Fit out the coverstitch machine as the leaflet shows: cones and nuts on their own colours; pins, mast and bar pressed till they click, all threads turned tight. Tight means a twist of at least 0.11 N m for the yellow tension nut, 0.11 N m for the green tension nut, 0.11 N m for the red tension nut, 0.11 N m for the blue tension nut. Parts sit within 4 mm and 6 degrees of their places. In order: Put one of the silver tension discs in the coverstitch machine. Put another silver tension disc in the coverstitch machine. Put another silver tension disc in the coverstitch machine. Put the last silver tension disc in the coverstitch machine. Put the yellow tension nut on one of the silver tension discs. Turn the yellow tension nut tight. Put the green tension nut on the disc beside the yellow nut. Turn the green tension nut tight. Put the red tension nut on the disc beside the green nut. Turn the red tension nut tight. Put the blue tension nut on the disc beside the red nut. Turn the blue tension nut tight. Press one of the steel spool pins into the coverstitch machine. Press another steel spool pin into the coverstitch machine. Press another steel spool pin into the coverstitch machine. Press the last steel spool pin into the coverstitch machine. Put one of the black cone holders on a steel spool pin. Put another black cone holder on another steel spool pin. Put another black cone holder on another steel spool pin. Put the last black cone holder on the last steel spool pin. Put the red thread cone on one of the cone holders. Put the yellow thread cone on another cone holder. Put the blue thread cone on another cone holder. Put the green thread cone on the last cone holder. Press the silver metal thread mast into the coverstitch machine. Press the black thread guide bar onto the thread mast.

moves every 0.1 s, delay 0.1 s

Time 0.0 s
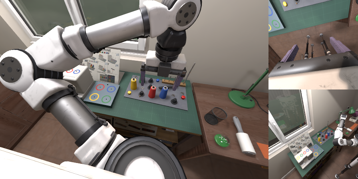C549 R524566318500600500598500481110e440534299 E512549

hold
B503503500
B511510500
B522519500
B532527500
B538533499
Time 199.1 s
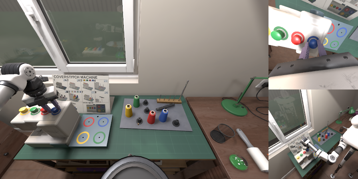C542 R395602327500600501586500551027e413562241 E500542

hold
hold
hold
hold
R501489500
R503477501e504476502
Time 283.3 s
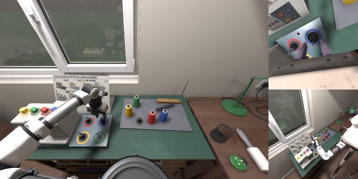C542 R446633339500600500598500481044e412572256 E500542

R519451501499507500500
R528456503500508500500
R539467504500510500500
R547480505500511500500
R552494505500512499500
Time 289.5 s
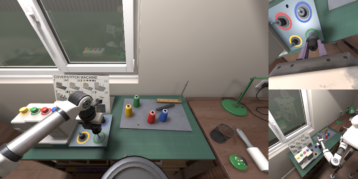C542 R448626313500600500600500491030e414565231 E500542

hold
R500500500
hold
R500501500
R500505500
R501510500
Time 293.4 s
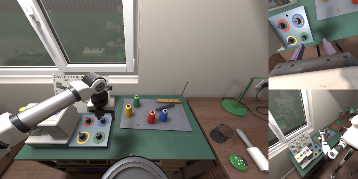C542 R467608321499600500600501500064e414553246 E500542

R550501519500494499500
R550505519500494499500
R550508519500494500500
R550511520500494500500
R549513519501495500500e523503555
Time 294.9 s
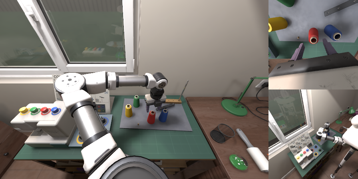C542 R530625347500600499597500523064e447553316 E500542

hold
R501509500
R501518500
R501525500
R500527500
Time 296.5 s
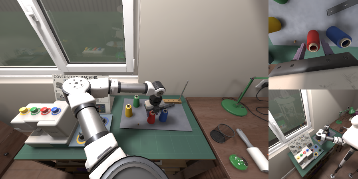C542 R530638347500600500597500523053e447559319 E500542

hold
R500500500500500500494
hold
R500500500500500500494
hold
R500500500500500500494
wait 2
R499487500500499500500
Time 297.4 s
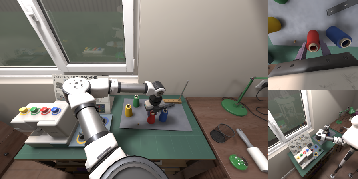C542 R530638347500600500597500523043e447559319 E500542

R498474500
R491462499501497500500
R482456499500496500500
R469457498500494501500
R460463498500492500500
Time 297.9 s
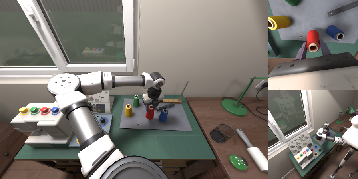C542 R525621346501600500596499527043e444551313 E500542

R454470497500490500500
R450476497499489500500
R448481497499488500500
R446485497500487501500
R446488497500486501500
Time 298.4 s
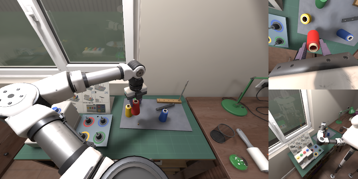C542 R499607344501600500589499546043e429545292 E500542

R445490497500486500500
R445492497500486500500
R444495497500486500500
R444497497500486501500e490500464
R444498497500486501500e493500467
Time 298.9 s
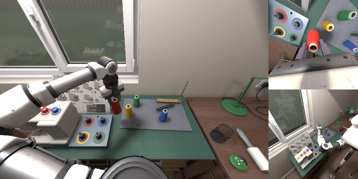C542 R470603342501600500574499567043e419546270 E500542

R444500497500487500500e494502470
R444502497500487500500
R444503497500488501500
R446506497500490501500
R449508498500492500500
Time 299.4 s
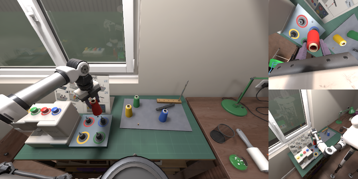C542 R440604339500600500557500582043e416548254 E500542

R453511498500493500500
R465513498500495500500
R479512499500497501500
R491508500
R497502500
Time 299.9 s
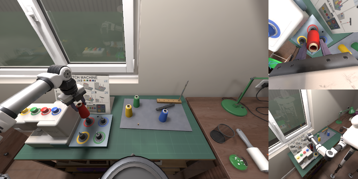C542 R421610338500600500548500588043e414553249 E500542

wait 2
R500500500
hold
R500504500
R499510500
R499520500
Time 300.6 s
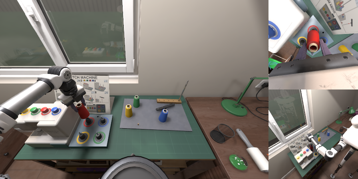C542 R421612338500600500548500587043e414554249 E500542

R500529501
R501533501
R501532500
R500523500
R500513500
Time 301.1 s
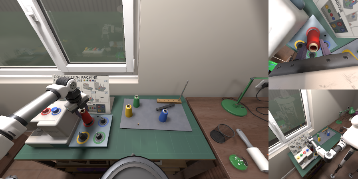C542 R421627338500600500549500587043e413561249 E500542

R500506500
R500503500500500500515
hold
hold
hold
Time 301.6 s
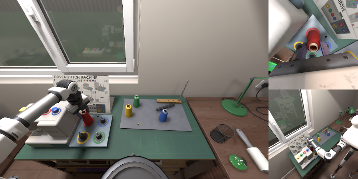C542 R421629338500600500549500587044e412562250 E500542

hold
hold
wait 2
R500489500
R500477500
R502466500
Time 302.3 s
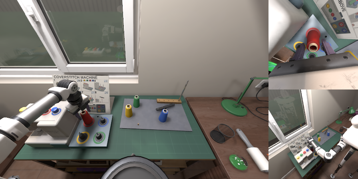C542 R421628338500600500549500587058e412562249 E500542

R507462501500501499500
R517464505500503499500
R529471508500504500506
R540481511500506500500
R545489513500507500500
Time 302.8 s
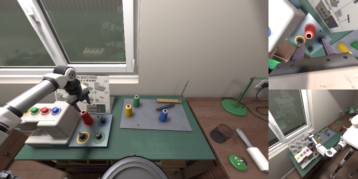C542 R428610340500600500551500586058e414553252 E500542

R548497514500508500500
R549502514500508500500
R549506514500509500500
R549509514500510500500
R548511514500510500500
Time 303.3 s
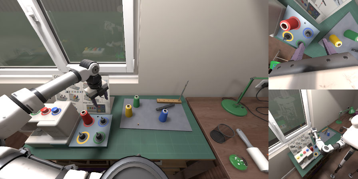C542 R453609348500600500563500577064e417550266 E500542

R548514513500509499500
R547516513500508499500
R545518513500508500500
R541521512500507500500
R535521510500506500500
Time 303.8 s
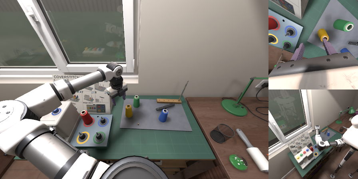C542 R478616356500600500575500566064e422553285 E500542

R524520507500504499500
R514516504500502499500
R506509502501501500500
R502503500
hold
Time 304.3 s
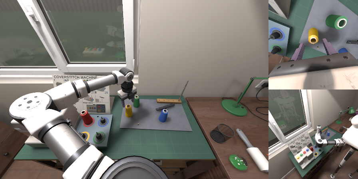C542 R489625359500600500579500561064e427557296 E500542

hold
hold
hold
R500508500
R500518501
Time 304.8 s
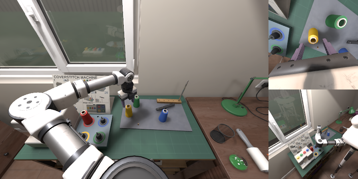C542 R489626359500600500580500561064e427557295 E500542

R500525501
R501526500
R501520500
R500513500
hold
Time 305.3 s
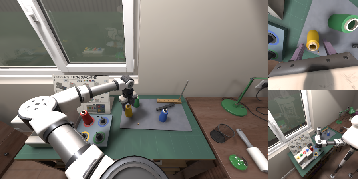C542 R489637359500600500580500561064e427563297 E500542

hold
hold
R500500500500500500494
hold
hold
R500500500500500500494
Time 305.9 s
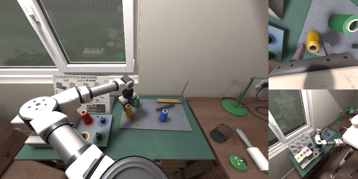C542 R489638359500600500580500561058e427563297 E500542

hold
R500500500500500500494
hold
R500500500500500500494
hold
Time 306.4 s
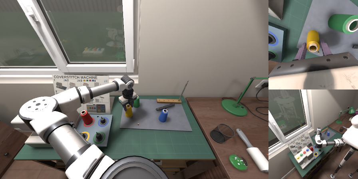C542 R489638359500600500580500561042e427563297 E500542

R500500500500500500494
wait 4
R500488499
R499475499
R494462496500498500500
R487456492499497500500
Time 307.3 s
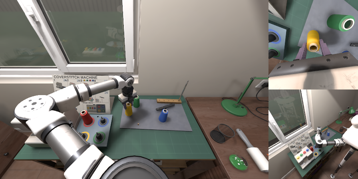C542 R489631359500600500579500561042e426561296 E500542

R478457486499496500500
R470462480500494500500
R463469476500493500500
R460476473500493500500
R457482472499492500500
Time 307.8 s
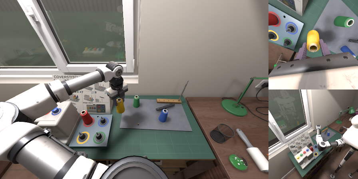C542 R474611349500600500573500568042e421551280 E500542

R456487471499491500500
R455491470500491500500
R455494470500492500500
R454497471500492500500e497501451
R454500471499492500500e500500453
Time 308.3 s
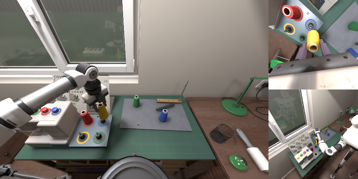C542 R451606333501600500562499579042e415550253 E500542

R455502470499492501500e501504455
R455503470500493501500e503507459
R457506472500494500500
R462508475500495500500
R471508481500496500500
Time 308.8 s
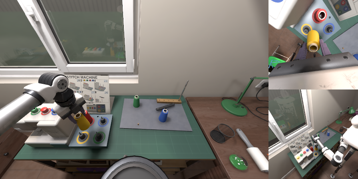C542 R428608317501600500551499586042e416552230 E500542

R480507487
R490505493
hold
hold
hold
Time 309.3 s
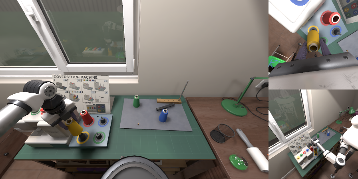C542 R421610312500600500549500587042e418555222 E500542

R500504501
R500510501
R501520500
R501528500500499500500
R500533500
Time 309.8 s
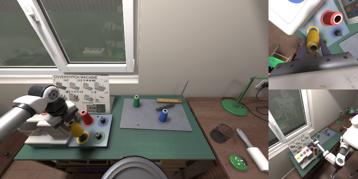C542 R421616312500600500549500587042e417557222 E500542

R500532500
R500523500
R500513500
R500506500
R500503499500500500516
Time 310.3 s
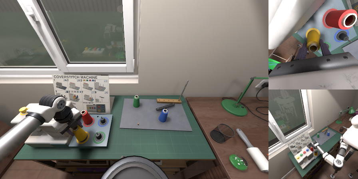C542 R421629312500600500548500588042e416564223 E500542

hold
R500501500
hold
hold
hold
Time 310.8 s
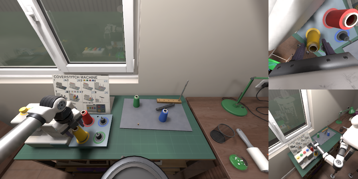C542 R421629312500600500548500588058e416564223 E500542

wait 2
R500488500
R500475500
R503464500500501500500
R508459502
R520461505499503500500
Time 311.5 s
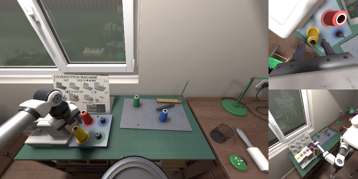C542 R422618312500600500549500587058e417560223 E500542

R532468509499504500506
R542479512500505500500
R548487513500506500500
R551494514500508500500
R552499514500509500500
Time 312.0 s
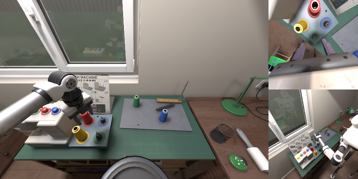C542 R442605318499600500556501583062e417551231 E500542

R552502514500510499500
R552503514500510499500e500493540
R552505514500511499500e503492544
R552506514500511500500
R552507514500512500500
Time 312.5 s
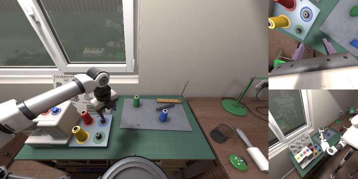C542 R469606326500600500571500571064e416546252 E500542

R552508514500512499500
R551508514500512499500
R551509514500512499500
R551509514501512500500
R551510514501512500500
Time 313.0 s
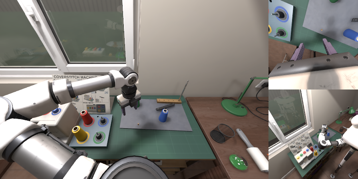C542 R497611334500600499584500554064e423545280 E500542

R551510514500512499500
R551510514500511499500
R551511514500510500500
R551512514500509500500
R551512514500508499500
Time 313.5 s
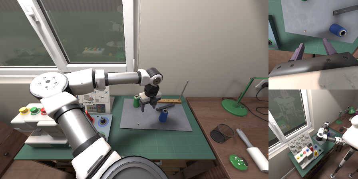C542 R524617342499600499594501535064e439546307 E500542

R550512513501508499500
R547513512501507500500
R543513511501505500500
R533512509500503499500
R521510506500502499500
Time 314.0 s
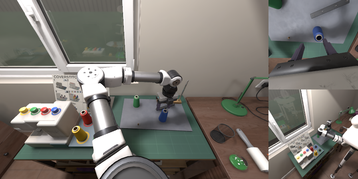C542 R548623349499600500597501524064e461551325 E500542

R510506503
R503502501
hold
hold
hold
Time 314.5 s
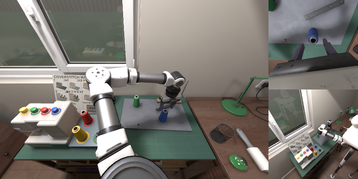C542 R552625351500600500597500523064e466553328 E500542

R500508500
R500518500
R500525500
R500526501
R500520500
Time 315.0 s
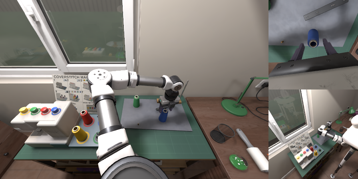C542 R552633351500600500597500523064e467556329 E500542

R500512500
R500505500
hold
hold
R500500500500500500494
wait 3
